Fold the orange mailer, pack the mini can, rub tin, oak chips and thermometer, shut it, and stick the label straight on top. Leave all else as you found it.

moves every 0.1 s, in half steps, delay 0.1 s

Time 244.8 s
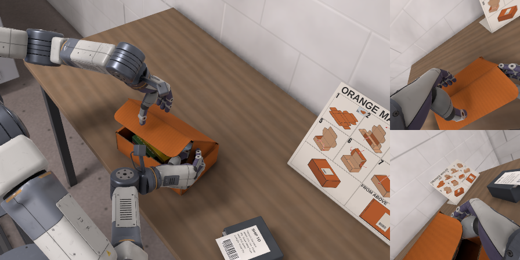C546 R513706426537524589592499462000t518542623i524555625m504555625r488553622l473558608e479672317 L485690445491599489437486424075t515499624i521408626m504409625r488408621l473410609e409663478

L500526497e498494509
hold
hold
hold
Rt503530483i496484493m500492496r501493497
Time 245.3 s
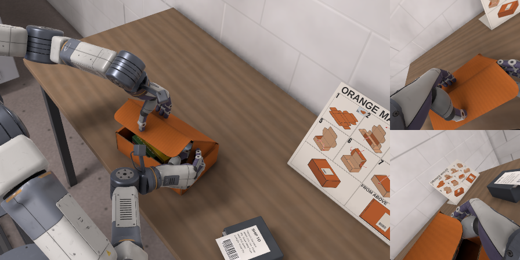C546 R513706426537525589592499462000t518542623i524555625m504555625r488553622l473558608e479672317 L485694444491599489437486424075t515499624i521408626m504409625r488408621l473410609e409662480

Rt501511496i498495498m500497499r500498499
Rt500499500i500501500m500501500r500501500l500501500
Rt500497500i502503500m500503500r500503500l500504500
Rt500495500i502505500m500505500r500505500l500506500
Rt498489500i500509499m500510499r500515501l500508501
Rt498490501i498509500m500508500r500510499l500505501
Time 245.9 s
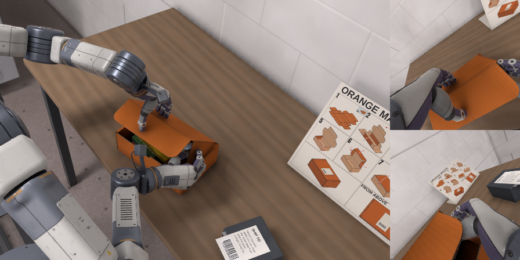C546 R513707427536526590593500462004t518539623i525558626m504558625r488556622l473561608e479672317 L485694444491599489437485424075t515499624i521408626m504409625r488408621l473410609e409662480

Ri497505500m500505500 Lt500499501
Rm500501500r500500499l500501500
R497500497i498499500
R494500492i499499500 Lt500499500
R488502478
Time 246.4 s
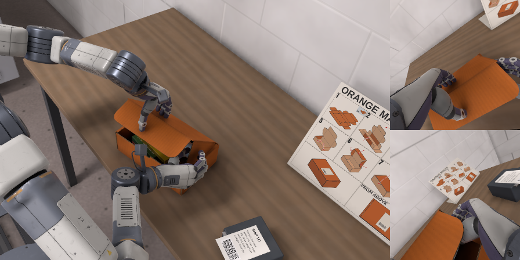C546 R513707427536526590593500463022t516529624i522566625m504565625r488565622l473567609e479672317 L485694444491599489437485424075t515498625i521408626m504409625r488408621l473410609e409662480

R481502464
R481502450
R489500444
R512494437
R534490433
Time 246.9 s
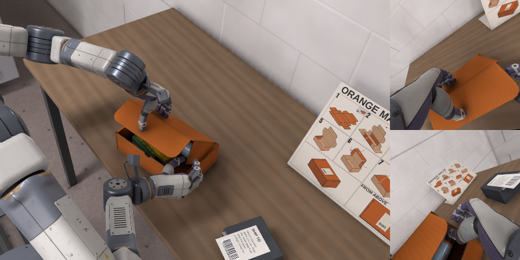C546 R510708418536526590593500463021t516529624i521565625m504565625r488565622l473567609e479666311 L485694444491599489437485424075t515498625i521408626m504409625r488408621l473410609e409662480

R554484430
R558484431
R539488454
R518494481
hold
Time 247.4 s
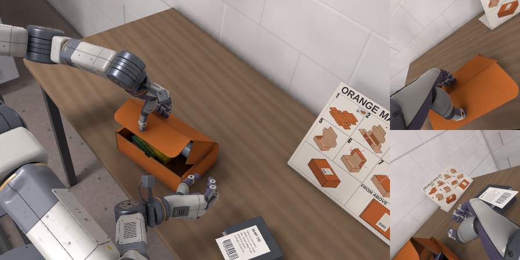C546 R520704402536526590593500463021t516529624i521565625m504565625r488565622l473567609e484645305 L485694444491599489437485424075t515498625i521408626m504409625r488408621l473410609e409662480

hold
hold
R496502499493508493500
R493500496485518486500
R488500495482522484500e491546510
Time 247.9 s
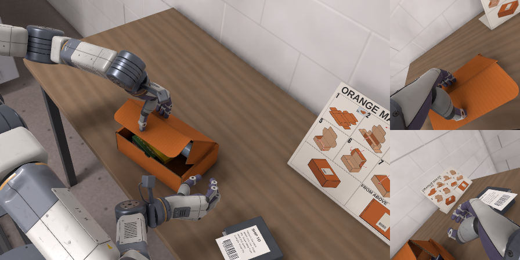C546 R520705402539527588592497460021t516529624i521565625m504565625r488565622l473567609e483646305 L485694444491599489437485424075t515498624i521408626m504409625r488408621l473410609e409662480

R488498495481522482500e489548512
R490500496482522481500e488552513
R490500496484522482500
R494500497488514489500
hold
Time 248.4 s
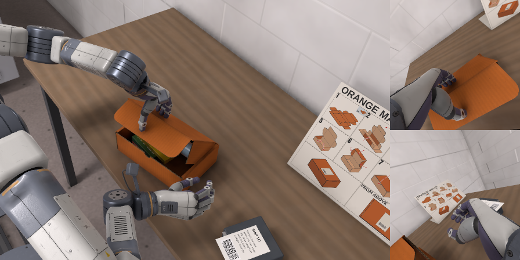C546 R518704400559532574581477446021t516529624i521565625m504565625r488565622l473567609e481658308 L485694444491599489437485424075t515498625i521408626m504409625r488408621l473410609e409662480

hold
hold
R504502501507492507500 L497502497503500497500t500489500i500511500m500512500r500512500l499511500
R507502504515482514500 L493506496505498494500e499492510
R512500505521476519500 L491512492519498485500t500489500i500505500m500504500r500512500l500510500e499478518
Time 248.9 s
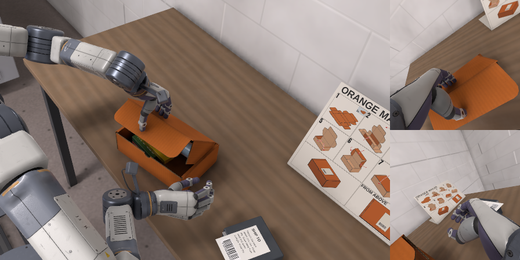C546 R518705400557532576582479447021t516529624i521565625m504565625r488565622l473567609e480658308 L485694444492599490437487423066t515494625i521413626m504412626r488413622l473415610e409662480

R512500505521476519500 L491520492531500475500t500490500i500494500m500495500r500511500e504468520
R510500504518478519500 L493526493540500469500t500490500r500505500l500505500e505478510
R509502502515480516500 L496528496538500467500t500501500i500501500m500501500r500499500l500498500e501504496
R506500503509488511500 L497526497536500470500t500496499i500508499m500506499e499524483
R503500503504496504500 L499524499534500472500e492542476
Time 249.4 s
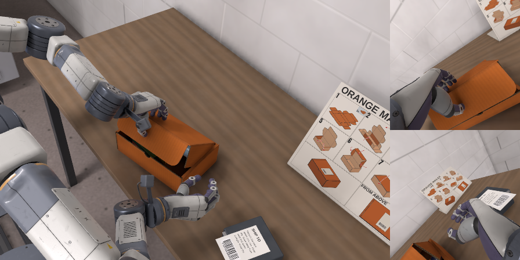C546 R520704402537527589592499462021t516529624i521565625m504565625r488565622l473567609e484646306 L484699443514598517438522424058t515486625i521413626m504413626r488422622l472422609e409657482

L500522500533500473500t500495500i500505500m500504500r500501500l500499500e489548474
L499522499531498475500t500495500i500504500m500504500r500501500l500502500e489546474
L500520500526498481500e491536478
Lr500501500
L502506504t500495500i500504500m500504500l500504500
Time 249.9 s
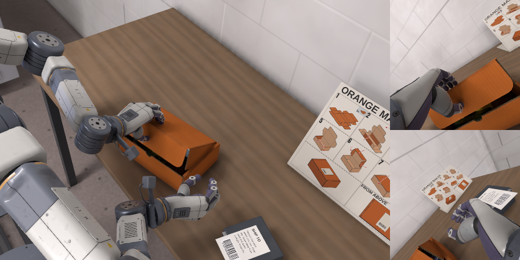C546 R520704402536526589593500462021t516529624i521565625m504565625r488565622l473567609e484645305 L484703444532586539445551433045t515481624i521422625m504420625r488422622l473421609e407667476

R501502501 L502502504501500499500
hold
Lr500501500
L500500500t500496499
hold
Lt500494499i500504500m500503500l500502500
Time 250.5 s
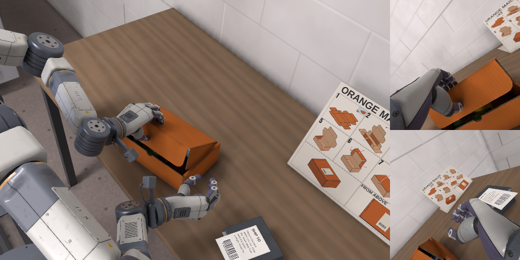C546 R520704402536526589593500462021t516529624i521565625m504565625r488565622l473567609e484645305 L484703444533585540446552434042t515480624i521423625m504422625r488423622l473425609e407668476

Lr500501500
Ll500502500
L501502501i499505499
L501504501501500499500t500494499m500503499l500501500
L499508501504500496500r500501500e493514496
L499510501505500494500e490520493
L499510501507500495500i500504500e488522492
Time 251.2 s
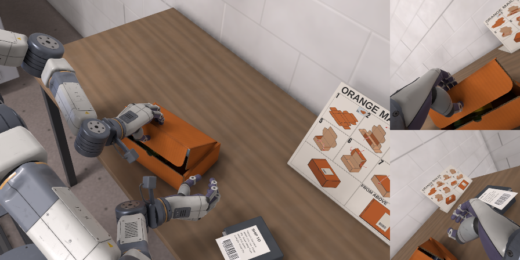C546 R520704402536526589593500462021t516529624i521565625m504565625r488565622l473567609e484645305 L484703444534585541447553434041t515480624i521424625m504423625r488424622l472427609e407668476

L499512501507500495500e490520491
L496518499510500493500e490524488
R501500501 L494524497512500490500e489526485
L494528495515500489500e489528479
L496528496515498489500e489526479
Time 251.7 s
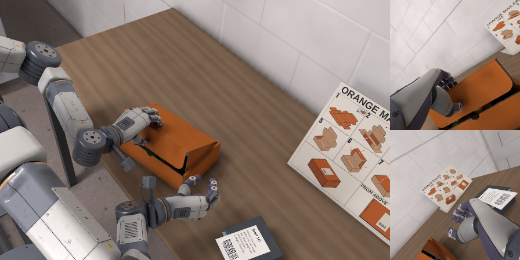C546 R520705402536526589593500462021t516529624i521565625m504565625r488565622l473567609e484645305 L483706443539579547450561439040t515479624i521424625m504424625r488425622l472427609e404674473

L496526496514498488500e488526481
R500500500 L499518499508500491500r500501500e490520488
hold
L500504503
hold
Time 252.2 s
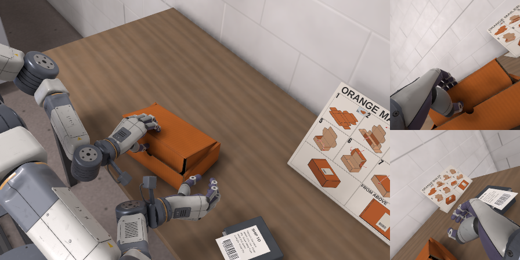C546 R520704402536526589593500462021t516529624i521565625m504565625r488565622l473567609e484645305 L483710442544572553454569444040t515479624i521424625m504424625r488425622l472427609e402679469

hold
L504500504485498513500t500497500i500502500m500501500e487514499
L507500507467498527500t500499500i500501500m500501500e477526498
L504500504456498536500t500502500i500498500m500498500r500498500l500498500e477524498
L500506500456500536500t500503500i500496500m500496500r500495500l500496500
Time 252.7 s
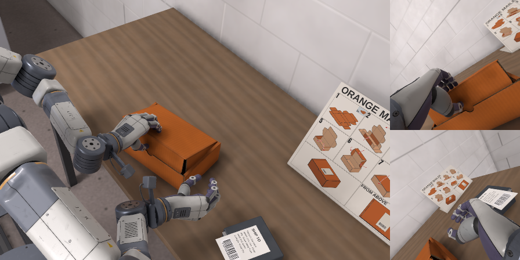C546 R520704402536526589593500462021t516529624i521565625m504565625r488565622l473567609e484645305 L483710442536583543448556435041t515480624i521424625m504424625r488425622l472427609e400681469

L497510494458500534500t500508500i500492500m500492500r500491500l500489500
L495514493462500530500t500508500i500492500m500493500r500493500l501491500e502498504
L495518493470502524500m500494500e505490510
L498520496478502518500i500496499l500497500e506488511
L499522499488500510500i500501500e503492508
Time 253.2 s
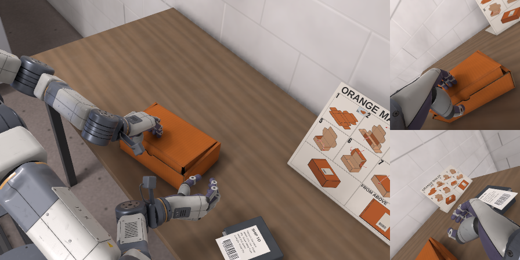C546 R520704402536526589593500462021t516529624i521565625m504565625r488565622l473567609e484645305 L481713440513598515438520424059t514488624i521415625m504414625r488417622l473417609e399682470

L500522500492500506500i500502500m501499501e503494508
L500522500m501500501e500498506
L500520500499500501500i500502500
L500516500i500501500
L500512500m500501501
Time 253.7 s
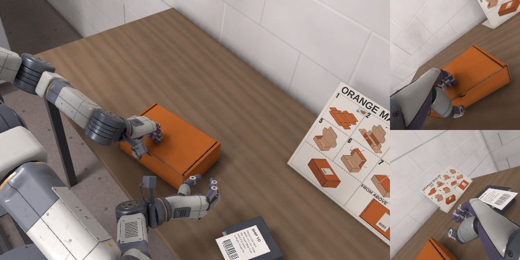C546 R520704402536526589593500462021t516529624i521565625m504565625r488565622l473567609e484645305 L481718439509599511438514423059t515489624i521417625m504413625r488417622l473415609e399681471

L500508500
Lm500502501
hold
Lm500503500
Lm500504500
L500496500e504492504
L500474500e513476515
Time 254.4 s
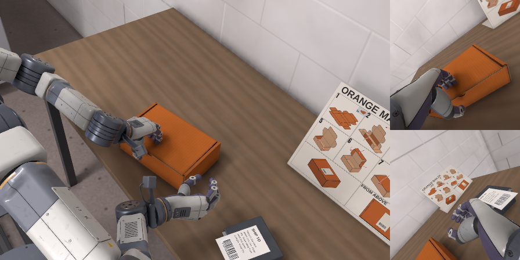C546 R520704402536526589593500462021t516529624i521565625m504565625r488565622l473567609e484645305 L481718439510599512438515423058t515489624i521417625m504414625r488417622l473415609e399681471

L501446501m500504500e527454527
L501422501m500501500e537434534
L500430500e532438527
L499460499m500499500e518464513
L499488499
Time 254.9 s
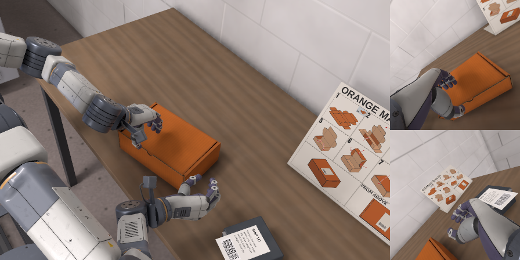C546 R520704402536526589593500462021t516529624i521565625m504565625r488565622l473567609e484645305 L481705439509599511438514423056t515489624i521417625m504418625r488417622l473415609e405671477

hold
hold
B500500499
B500503491
B501508477
B502514460
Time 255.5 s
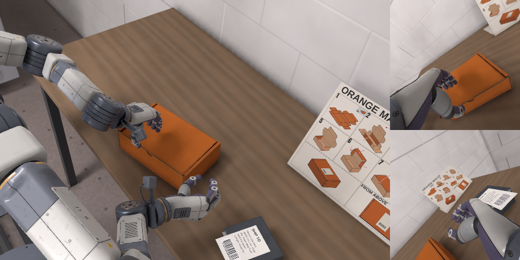C546 R520704401537526589592500462021t516529624i521565625m504565625r488565622l473567609e483645305 L481705439509599511437514423057t515489624i521417625m504417625r488417622l473415609e406669477

B503519445
B502523434
L500500500 B501525429
B500525429
B498523433
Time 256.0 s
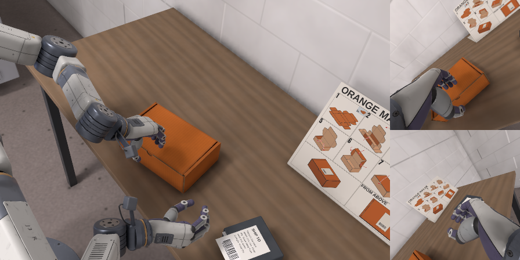C546 R514704379554526580583500444021t516529624i521565625m504565625r488565622l473567609e458645292 L482705424511599509423514437057t515489624i521417625m504417625r488417622l473415609e417669476

B497519441
B498515455
B499510471
B499504487
hold
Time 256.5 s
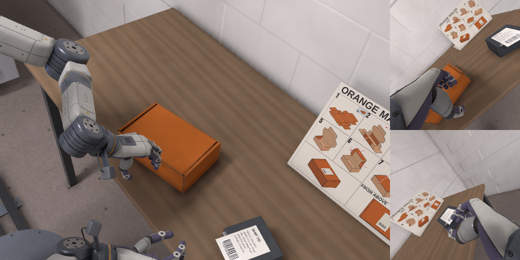C546 R501704359568526569571500430021t516529624i521565625m504565625r488565622l473567609e431645284 L479704408513599507413514453057t515489624i521417625m504417625r488417622l473415609e425669472

hold
hold
hold
hold
R513508501475496488500 L499500545500522503500t500495500i500505500m500505500r500505500l500504500
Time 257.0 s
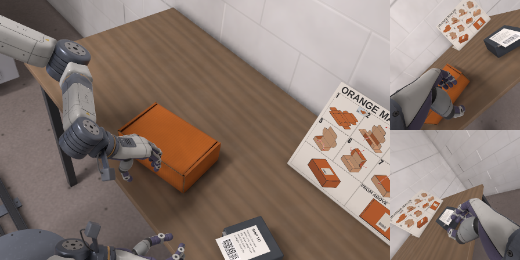C546 R502704358568526568571500429021t516529624i521565625m504565625r488565622l473567609e431645283 L480705408512599507413514453057t515489624i521417625m504417625r488417622l473415609e425669472

R527518500452490478500 L501500588500544506500
R536524503437488472500 L501500620502556507500t500495500i500505500m500505500r500505500l500504500e460476667
R536522506435488470500 L499498622499558507500t501496500i500502500m500501500r500503500l500503500e449464662
R534524504434488469500 L498498620500558508500t501486498i500507499m500503499e436458653
R533524500435488470500 L498498615500558508500t500496500i500503500m500502500e428454638
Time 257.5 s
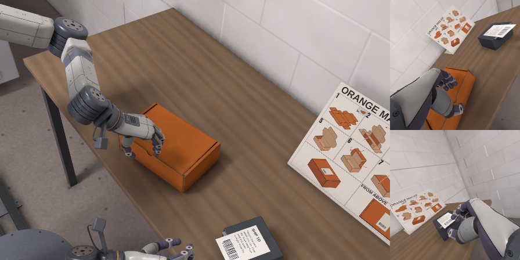C546 R508709358569538561572464441021t516529624i521565625m504565625r488565622l473567609e430651285 L480705427510599504402510484046t515484624i521422625m504422625r488422622l473420609e419665499

R533524500435488470500 L498498615502558507500t501488498i500508499m500505499e424448621
R534526501437486472500 L499498616500556506500t500507501i500498500m500500501e425444605
R534526504437486472500 L501498617499556507500i500497500m500499500
R536526503435488470500 L501498617500558508500i500495501
R533526503438488470500 L501498615500558508500
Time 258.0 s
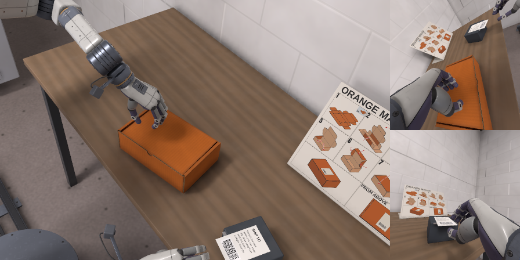C546 R516715358574550545562424481021t516529624i521565625m504565625r488565622l473567609e432658289 L479704455504600501405504532039t515479624i521426625m504424625r488423622l473421609e401653527

R531526502441488473500 L500498606500554506500
R521516501460492482500 L500498571499536504500
L500500533
hold
hold
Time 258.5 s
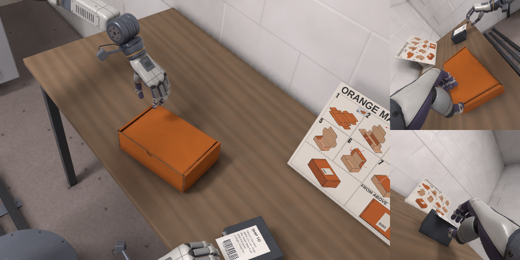C546 R522720358581550530547413518021t516529624i521565625m504565625r488565622l473567609e433663292 L479704476500600500422500563044t515483624i521424626m504424625r488423622l473421609e392645536

hold
hold
R513502507
R527502512500498500500
R537502513
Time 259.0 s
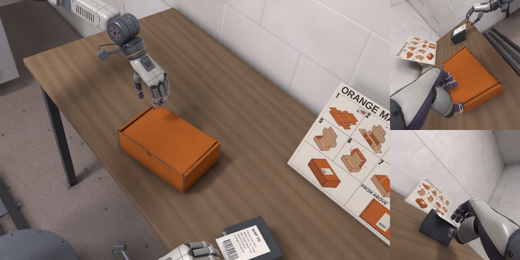C546 R523720358581550530547414518021t516529624i521565625m504565625r488565622l473567609e434663292 L479704476500600500422500563044t515483624i521424626m504423625r488423622l473421609e392645535

R537502510
R536504511500498500500
R533502511
R523500508
hold
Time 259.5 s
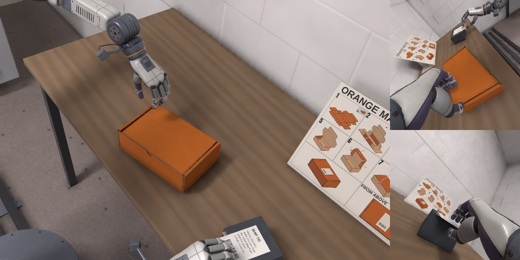C546 R532721361581550532546413519021t516529624i521565625m504565625r488565622l473567609e436667296 L479704476500600500422500563044t515483624i521424626m504423625r488423622l473421609e392645535

hold
hold
Rt499504500i500495500m500496500r500495500l500495500
hold
Rt500504500i500495500m500496500r500495500l500495500
Rt500504500i500495500m500496500r500495500l500495500
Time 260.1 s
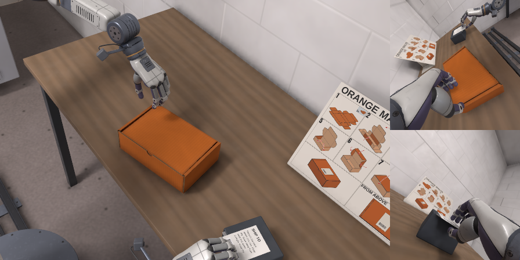C546 R533721362580550532547413519016t515531624i521561625m504562625r488562622l473564609e437668297 L479704476500600500422500563044t515483624i521424626m504423625r488423622l473421609e392645535

Rt500504500i500495500m500496500r500495500l500495500
Rt500504500i500495500m500496500r500495500l500495500
Rt500504500i500494500m500495500r500495500l500495500
Rt500504500i500494500m500495500r500495500l500495500
Rt500504500i500497500m500495500
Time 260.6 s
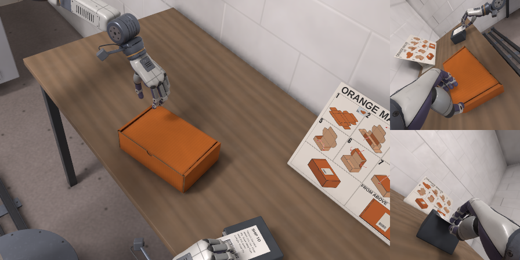C546 R533721362580550532547413519004t515537624i521555626m504557625r488555622l473557609e437668297 L479704476500600500422500563044t515483624i521424626m504423625r488423622l473421609e392645535

Rt500505500i500499499m500496500
Rt500505498i500495498m500500499r500495500l500495500
Rt501511496i499493498m500499499
Rt502516494i499491497m500498498r500497499
Rt502517494m500497499r500497498
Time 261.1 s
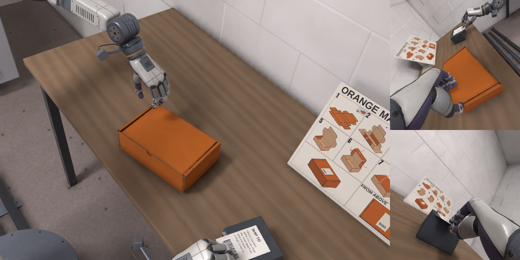C546 R533720362581550532546413518001t515536625i521551626m504553625r487549622l473550610e437668297 L479704476500600500422500563044t515483624i521424626m504423625r488423622l473421609e392645535

Rt502517494i499491497m500497499
Rt502515495
hold
Rr501496499
hold
R500504500
R499498499
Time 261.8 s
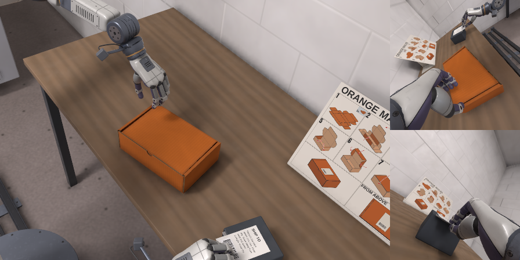C546 R533720362581549532546413519000t515538624i520551626m504552625r487550622l473549609e437668297 L478704476500600500422500563044t515483624i521424626m504423625r488423622l473421609e392645535

R496492499
R494484497r501495498
R490478496
R487470496e502468483
R487460496
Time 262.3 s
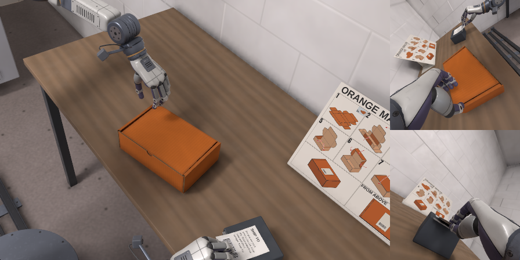C546 R532716361581550532546413519000t515540624i520551626m504552625r487547621l473549609e436665295 L479704476500600500422500563044t515483624i521424626m504423625r488423622l473421609e392645535

R493444496t501512495i500490496m500496498r501499500
R494430497
R496420499
R494420503500498500500
R487434523499494499500t501512496i498492497
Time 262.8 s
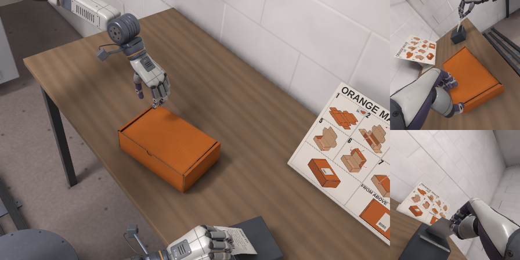C546 R530701361580550532547414519000t515541623i522550626m503553625r488545621l473549609e436654289 L479704476500600500422500563044t515483624i521424626m504423625r488423622l473421609e392645535

R478456550499490499500
R468480579497486497500
R462492595497482497500
R458500602497480497500
R458500602497480497500
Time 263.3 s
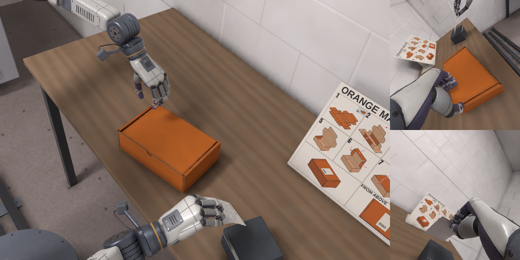C546 R523693377577550539543413525000t514541624i520551626m503552625r488545621l473549609e437652289 L479704476500600500422500563044t515483624i521424626m504423625r488423622l473421609e392645535

R456500604496480496500
R456500604496480496500
R458502605496480496500e517546537
R459504604497480497500
R459504604497480497500t501511496m501495497
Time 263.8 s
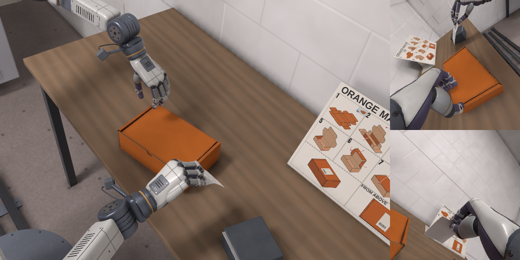C546 R512693403572549549536413535000t514541624i520551626m503552625r488545621l473549609e440664296 L479704476500600500422500563044t515483624i521424626m504423625r488423622l473421609e392645535

R456506604496480499500
R458506602494480497500
R456508604496478496500
R459508604497480497500
R459510604497480497500
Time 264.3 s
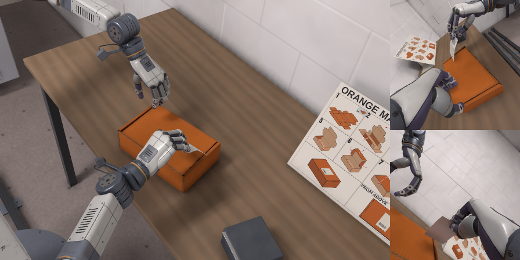C546 R501695428564549559526414543000t515541624i520551626m504552624r488545621l473549609e444676309 L479704476500600500422500563044t515483624i521424626m504423625r488423622l473421609e392644535

R459508604496480499500
R460508594496480499500
R474504563
R488502527499494499500
hold
